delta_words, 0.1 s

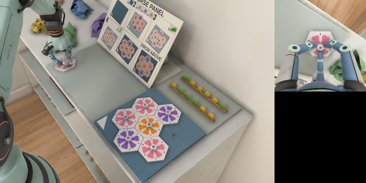R -335 745 886, 0 100 0, -58 0 81, 30, tips 0 -22 146, 20 12 146, -20 12 147. Base. Camera 776, 0 73 68, 100 1 0

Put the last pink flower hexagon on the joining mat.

R right 0 close 9t500504500i496498500m505497500 B500500500
